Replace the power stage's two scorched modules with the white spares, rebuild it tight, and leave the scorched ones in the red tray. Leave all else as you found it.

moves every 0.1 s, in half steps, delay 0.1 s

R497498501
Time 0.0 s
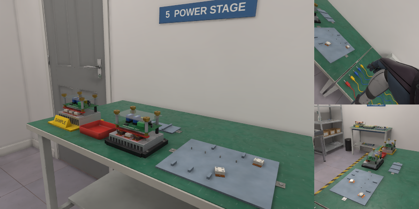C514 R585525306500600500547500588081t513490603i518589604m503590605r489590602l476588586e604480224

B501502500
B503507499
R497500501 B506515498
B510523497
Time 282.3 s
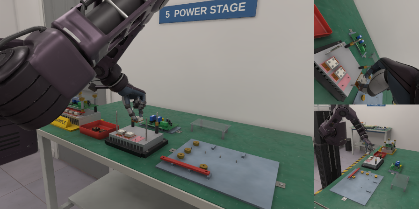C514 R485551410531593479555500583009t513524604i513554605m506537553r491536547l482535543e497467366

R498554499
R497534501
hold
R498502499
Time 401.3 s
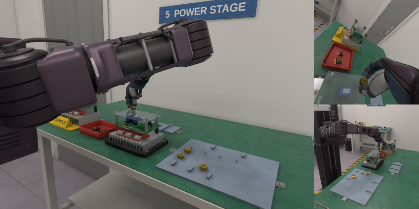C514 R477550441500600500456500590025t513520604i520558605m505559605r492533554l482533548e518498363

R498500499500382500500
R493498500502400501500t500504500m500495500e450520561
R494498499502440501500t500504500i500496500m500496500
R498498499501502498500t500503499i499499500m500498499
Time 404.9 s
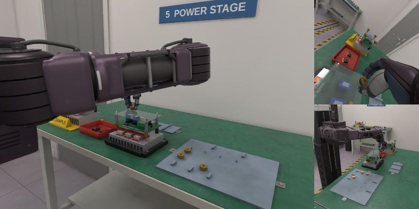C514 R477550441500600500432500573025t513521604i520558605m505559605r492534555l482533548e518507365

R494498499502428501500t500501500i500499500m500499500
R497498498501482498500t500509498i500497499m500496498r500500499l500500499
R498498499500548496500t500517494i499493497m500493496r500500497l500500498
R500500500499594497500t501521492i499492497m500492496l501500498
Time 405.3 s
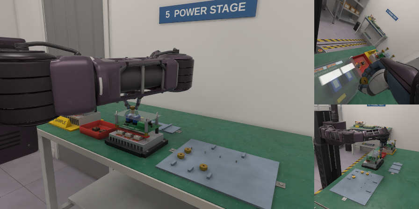C514 R477551441499600500403499524017t514523605i520553605m505553605r492534555l482533550e512511373

R497498501503612499500t501518493l501500498e542452441
R497498501503610499500t501518494i499491498m499489496r500500498l501500498
R497498501502606501500r500500498l500500498
R497498501501602503500r500500498l500500498e489428491
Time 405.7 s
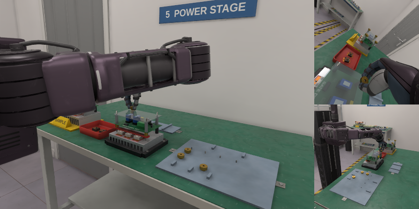C514 R477551441501600500438501579013t514526604i520551605m505553605r492534552l483533547e519503363

R497498501499602502500e472426509
R497498501500606500500t501517494i498494497m500491496r500500498l500500498
R497498501500612500500t501514496i498495498m500492497
R498498499500618500500i499495498r499501498l500501499e440470555
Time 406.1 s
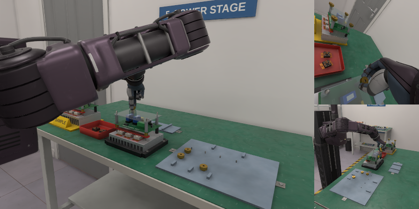C514 R477551441500600499503501600013t514526604i520551605m505553605r492533550l483533545e514489364

R498498499500622500500t501515495i499493498m500491496l500501499e413454565
R497500498501624498500e386438567
R498498499501626498500m499492496r500501499l500501499e375448563
R498498499501624498500e381476560
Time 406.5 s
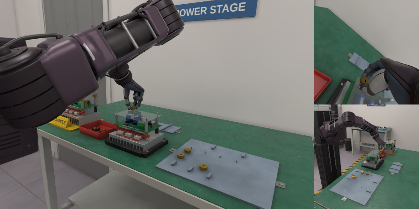C514 R477551441500600499574501567014t514526604i520552605m506553605r491534548l482534544e499481375

R498498499500612500500e390490549
R497498498500568500500
Rt501517494m500491496r500501499l500501500
Ri499492497m500490496
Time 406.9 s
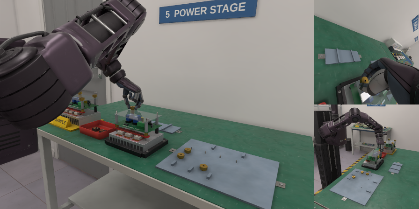C514 R477551441500600500600500502013t514526604i520552605m505553605r492535547l482534543e479477384

hold
Rt501515495m500491497
R497498498500500500500t500507498i499497499m500496498e493496500
Rt500499500i500501500m500501500
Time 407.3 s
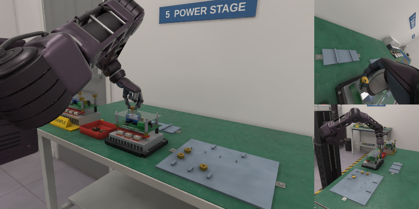C514 R477551441500600500600500500013t514526604i520551605m505553605r492536547l482535543e479477385

R498500499500470500500t500497500i500503500m500503500e528498489
R498500499500424500500t500496500i500504500m500504500e572498468
R500498500500390500500
R498498499499378502500m500501500e602502442
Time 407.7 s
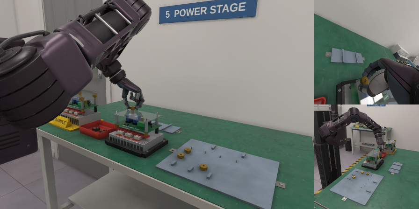C514 R477551441500600500595500530021t514523604i520555605m505557605r492536547l482535543e483477382

R497498498499376502500t499498500i500502500m500501500r500500501l500499503e617532436
R497500498502376501500t499503500i500499500m500498500r500498509l501498506
R500500500502380501500t499505500i500496500m500495500l501498507
R498500499500384500500
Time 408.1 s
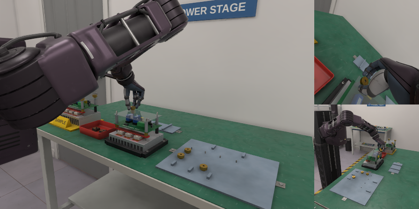C514 R477551441500600500542500591021t513523604i520556605m505557605r492534552l482534547e504481371

R497498501502410501500t499500500i500498500m500498500
R499498502502448501500t500507498i499499499m500497498r500500499l500500499
Rt501515495i499495498m500494497r500500497l500500498
R497500501500496500500t501520492i499493497m500492496
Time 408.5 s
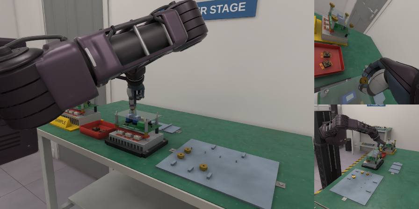C514 R477551441500600500491500600016t514525604i519553604m505553605r492534555l482533550e513486363

Rt501519493r500500498l501500498
R499498502i499493498m500492497r500500498l501500498
Rt500518494r500500498
R499498502500506500500r500500498l500500498
R499498502500532500500r500500498l500500498e485482510
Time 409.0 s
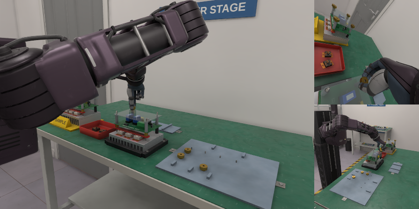C514 R477551441500600500490500600013t515526604i520552604m505553604r492534552l483533547e514486363

R499498502500560500500
R497498501500576500500r500500498l500500498
R499498502500576500500t500516495i499495499m499493497r500501498
R499498502500572500500t501518494m499492497l500501499e455484536
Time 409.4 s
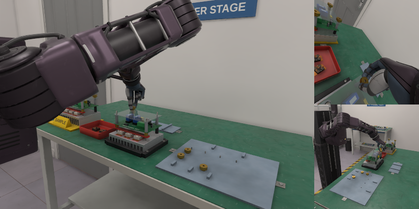C514 R477551441500600500522500598013t513526604i519551604m506553605r492534549l482533545e510483366

R499498502500570500500t500513496i500497499m499494498l500501499
R500498500501568498500t501515495i500496498m500493497r499501499
R500500500498568499500t501517494i499495498m500492496l500501499e450490538
R498500499498568499500t502519493i499494498m500491496e436480537
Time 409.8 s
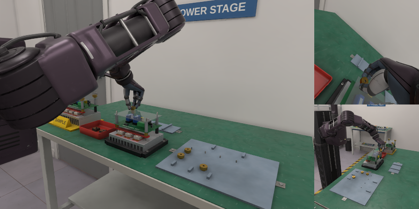C514 R477551441500600500564500577014t512526604i520551604m505553605r492535548l482534543e502481373

R498498499498568499500r500501499e430476535
R498498499501566498500t502516495i499496499m499492497
R498498499501566498500t502512496i499497499m499493497e448502529
R499500497500564500500t503512496e440498527
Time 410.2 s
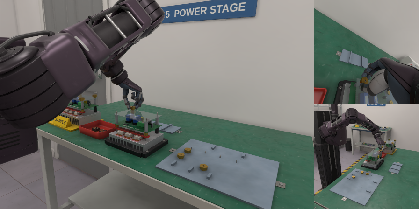C514 R477551441500600500591500540014t512526604i520551604m505554605r491536547l482535543e490478380

R499498497500560500500e433490523
R498498499500538500500
hold
R499498497500502500500t503513496i499496499m500492497
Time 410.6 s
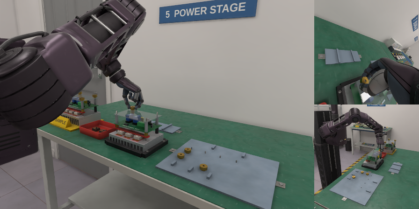C514 R477551441500600500600500503014t513526604i520552604m505554605r492536547l482535543e479477384

Rt503515495i499495499m500491497
Rt503517494i499494498m500490496
R498498499500502500500t501509497i499497499m500495498
R497498498500504500500t499500500i500500499m499500500e490494501
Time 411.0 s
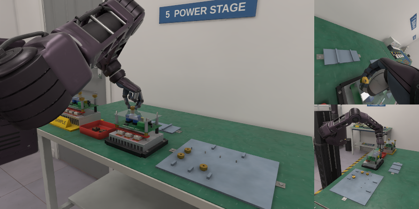C514 R477551441500600500600500502014t513526604i520552605m505554605r492536547l482535543e479478385

R497500498500480500500t500498500i500503500m499502500e514494492
R497500498500434500500t500497500i500504500m500504500e560498473
R499498497500396500500
R501498498500382500500e598498444
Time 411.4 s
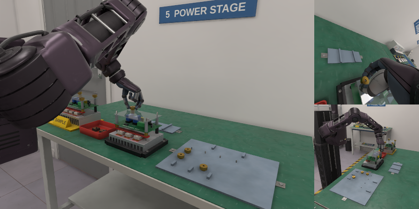C514 R477551441500600500599500511018t512525604i520554604m505556605r492536547l482535543e483477383

R498498499500380500500t500498500m500500499r500499501l500500501e607522440
R496500500499380502500m500499500e611544438
R498500499501382503500t500504501i500498501m500496501r500498509l501498507
R500500500502386501500t500504501l501498507
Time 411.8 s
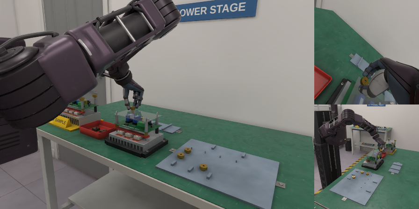C514 R477551441500600499554501584022t512522604i520556604m505558604r492535547l481535543e503480372

R500498500502402501500t500504500i500497501m500495500
R499498502502440501500t500503499i500500499m500498499
R499498502502476501500t501511497i500497499m500496498r500501499l500500499
R497500501t501519494i499494498m500493497r500500497l500500498
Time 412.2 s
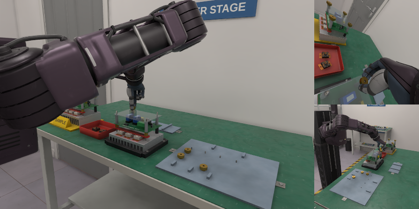C514 R477550441500600500496500600017t513524605i520554605m505554606r492533555l482533550e514486363

Rt502522492i499492498m500492496
Rt501521492i499493498m500490496r500500498l501500498
Ri499493498r500500498l501501498
R498500503498504499500m499490496r500500498
R498500503498526499500r500500498l500500498e485484510
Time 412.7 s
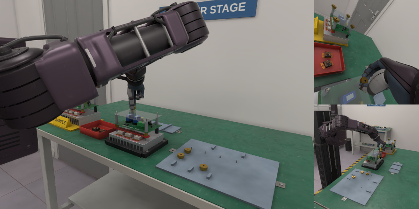C514 R477551441500600501490499600013t514526604i519551604m506553605r492534552l483533547e514487363

R499500502500556500500t501519493i499494498m499491496r500500498l500500498
R499498502500574500500m500492497r500500498
R499498502500578500500t502518494i500496499r500500498l500500498e460478532
R499500502500572500500t502517495r500501498l500501498
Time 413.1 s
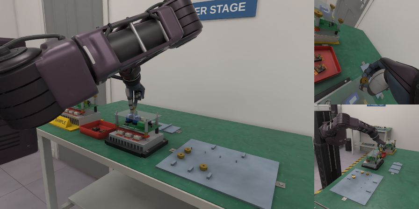C514 R477551441500600500520500598013t512526604i519551604m505553605r492534550l482534545e510484366

R499500502501570498500t503516495
R499500502500570500500t504515495i499498499m499493497
R500500500498568499500t505513496i499499499r500501499e450490538
R498500499498568499500t506512497i499500500m499494498e437478535
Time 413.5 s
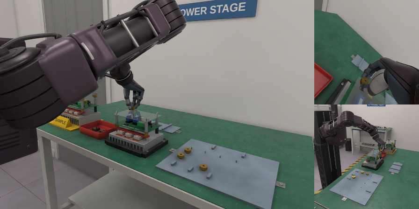C514 R477551441500600500562500578014t510525604i520550604m506554605r492534548l482535543e502482373

R498500499498566499500t506514496i499498500m499492497e424466534
R498498499500554500500t507517494i499495498m499490496r499501500e435474527
R498498499501538498500t507516495
R498500499501526498500t508515495i499495498
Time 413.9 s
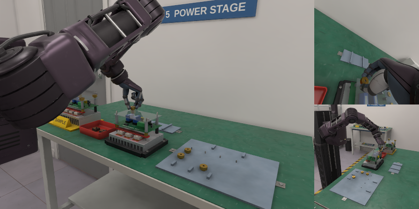C514 R477551441500600500589500545014t510526604i520551605m505554605r492535547l482535543e490477379

R498498499500522500500t508516495
R498498499500522500500t508517494i498494498m500490496
R498498499500522500500
R498498499500522500500t508517494
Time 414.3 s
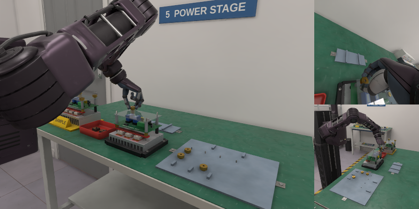C514 R477551441500600500595500530013t511526604i520551604m505554605r491536547l482535543e486478381

R498498499500522500500t509517494e482502510
R498498499500496500500
hold
hold
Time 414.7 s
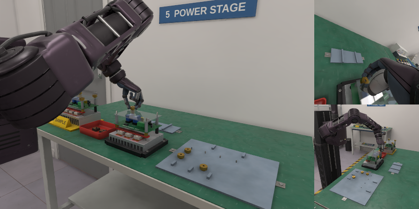C514 R477551441500600500598500518013t511527604i520551604m505554605r491536547l482535543e484478383

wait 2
Rt506512496i499495498m500493497
Rt502504499i500499499m500498499
Rt500499500i500501500m500501500
Rt500497500i500504500m500503500
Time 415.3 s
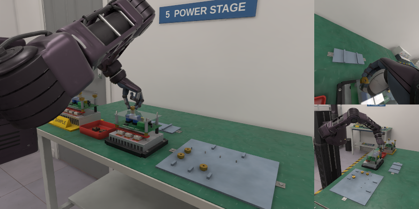C514 R477551441500600500597500525014t512526604i520552604m505554605r491536547l482535543e485477382

Rt501494500i500506501m500505500
Rt501493500i500508501m500506500r500499504l500498502
Rt501495500i500504501m500504500r500499503l500499504
Rt501498500m500501500r500499505
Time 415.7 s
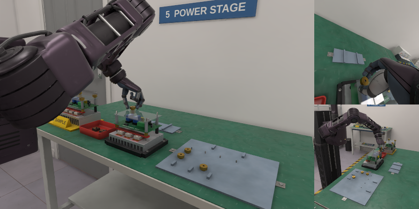C514 R477550441500600500597500524026t512520604i520558605m505559605r491535548l482534543e485477382

R498496499i500501500r500499504l500500502
R499480497500498500500r500499504l500500501e509498493
R503466495500496500500l500500501e512486484
R519464483500488500500l501500501e518468469
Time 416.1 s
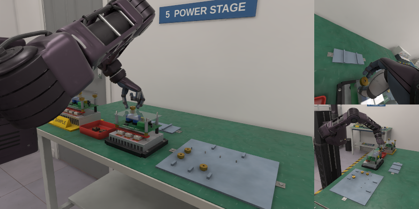C514 R477549441500600500597500525030t513518604i520561605m505560605r491534554l481533547e486477382

R539472470501478498500l501500501e530456453
R564484454500464500500l500500501e560460431
R581492441500454500500l500500501e584472413
R593498434500446500500l500500501e607492394
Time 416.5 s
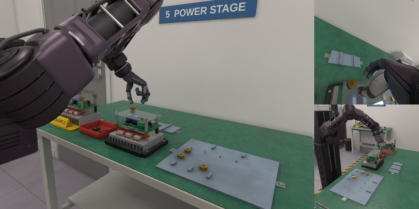C514 R484544436500600500593500538030t513518604i520561605m505560605r491534555l482533548e492470373

R593500429500442500500e622526380
R593508429500438500500l501500501e631564366
R591522433500436500500e616584362
R588542438500436500500e593596369
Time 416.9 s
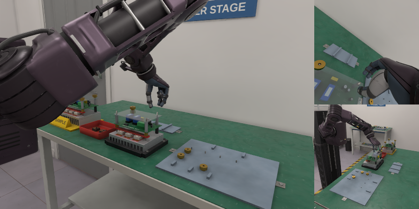C514 R502544423500600500571500570030t513518604i520561605m505560605r491534555l482533549e515474350

R580560443498436499500e569602383
R569574450498440499500e547594400
R560578457501446498500e527576427
R549572464501456498500e516562445
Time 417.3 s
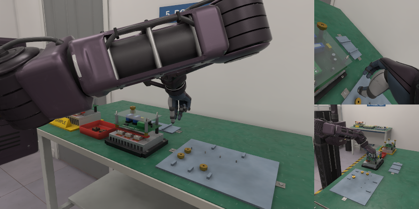C514 R519555412500600500535500594030t513518604i520561605m505560605r491534555l482533550e530493327

R539560470501464498500e510550459
R530546476498474499500
R525534482498482499500
R512518491500490500500
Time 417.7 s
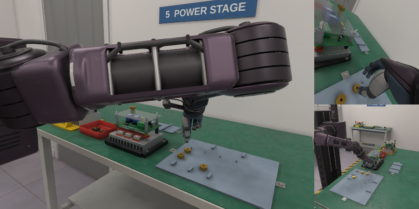C514 R527566406500600501512499599030t513518604i520561605m505560605r491534555l482533550e532503319

hold
hold
R497498501
hold
hold
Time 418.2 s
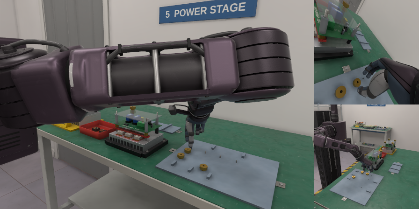C514 R529570404500600500506500600030t513518604i520561605m505560605r491534555l482533550e532504318

R493514500498500499500
R488528500
R489536498
R494530499
R498518499
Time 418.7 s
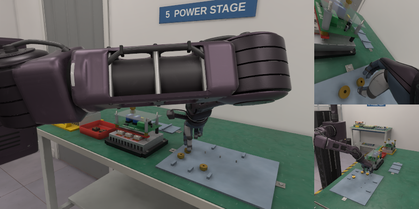C514 R528573404500600500506500600030t513518604i520561605m505560605r491534555l482533550e532506319

hold
hold
Rt500505500i500495500m500495500
hold
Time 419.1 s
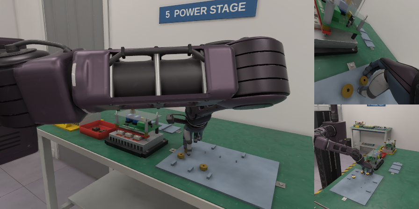C514 R528577404500600500506500600030t513518604i520561605m505560605r491534555l482533550e533507320

Rt500505500i500495500m500495500
Rt500504500i500495500m500495500
Rt500504500i500495500
Rt500501500i499499500m500499500
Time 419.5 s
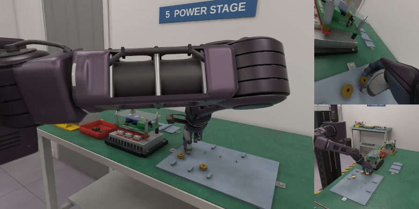C514 R528577404500600500506500600017t513524605i520554606m505553606r491534555l482533550e532507320

Rt500507498i499497499m500497498r500500499l500500499
Rt501513496i499494498m500495497r500500497l500500498
Rt501514495i499493497m500494497
Rt502514496i499492498m500493498l501500498
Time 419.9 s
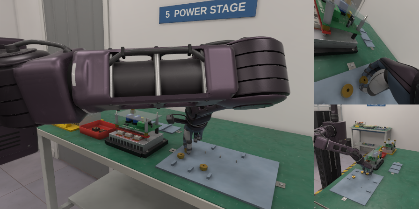C514 R528577404500600500506500600014t513526604i520554605m505552605r491534553l482533548e532507320

Rr500500498l501501498
Ri499491498r500500498
Rr500500498l500500498
hold
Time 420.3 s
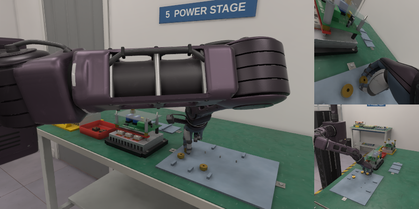C514 R528577404500600500506500600014t513526604i520553606m506551605r491534551l482534546e532507320

R497488501t501512496i498493498m499495498r500500498l500500498
R495468501r500501498
R486444508501496498500t501511497
R473426519501490498500r500501499l500501499e496466507
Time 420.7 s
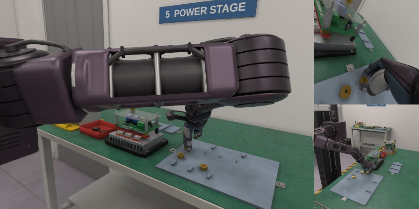C514 R528573404500600500506500600014t513526604i520553606m505551605r492534549l482534544e532506319

R458416531500486500500t502513496r500501499e494458518
R446408540500482500500e491454534
R442412543500482500500
R446420540500482500500
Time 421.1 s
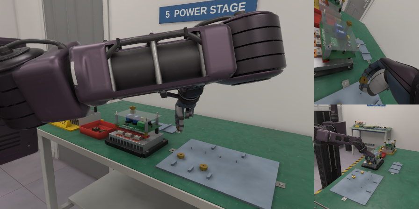C514 R520557411501600500496500600014t513526604i520553606m505551605r492535548l482535543e531499322

R451434536499484502500r500501499
R457450533500488500500
R458474531500490500500
R455496534500490500500
